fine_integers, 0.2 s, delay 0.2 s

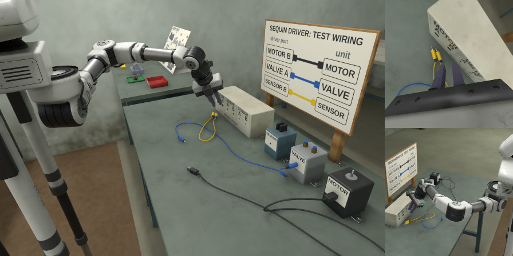R 782 77 84, 45 10 -89, 76 -56 32, 17. Base. Camera 312 -751 484, 35 81 -48, 90 -42 -6
78167,7664,8410,25755,14057,6895,1687,0,0,0

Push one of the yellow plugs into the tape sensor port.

78336,12036,4895,25224,14846,7069,1687,24,-15,3
